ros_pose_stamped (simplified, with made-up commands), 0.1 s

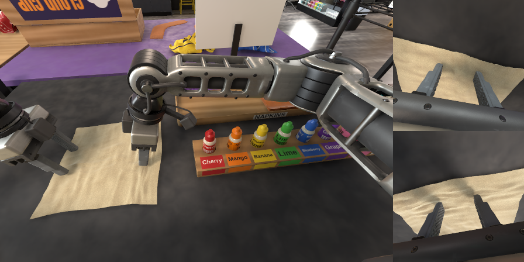R 377 83 27, 0 26 -97, -100 1 0, 54. L 380 268 25, 0 -25 -97, 100 -1 0, 56. Base. Head -8 48. Camera 118 -11 369, 66 -9 -74, -14 -99 0
right_pose: {position: {x: 0.3769, y: 0.0832, z: 0.0269}, orientation: {x: -0.697, y: 0.705, z: 0.092, w: 0.093}}
right_gripper: {position: 0.0536}
left_pose: {position: {x: 0.3803, y: 0.2678, z: 0.0251}, orientation: {x: 0.705, y: 0.697, z: -0.092, w: 0.090}}
left_gripper: {position: 0.0560}
base: {forward: 0.0000, left: 0.0000, turn_left: 0.000}
head: {pan: -0.138, tilt: 0.837}

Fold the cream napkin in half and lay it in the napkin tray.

right_pose: {position: {x: 0.3772, y: 0.0834, z: 0.0250}, orientation: {x: -0.697, y: 0.705, z: 0.092, w: 0.093}}
left_pose: {position: {x: 0.3804, y: 0.2677, z: 0.0251}, orientation: {x: 0.705, y: 0.698, z: -0.091, w: 0.089}}
head: {pan: -0.141, tilt: 0.835}
